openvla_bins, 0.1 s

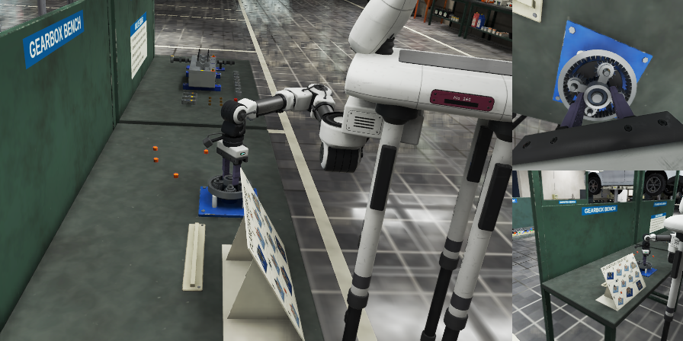R -83 25 1634, -7 91 41, -60 -36 71, 45. Base. Camera 786, 7 -91 -41

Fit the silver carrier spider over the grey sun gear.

128 128 128 128 128 128 138 128 128 128
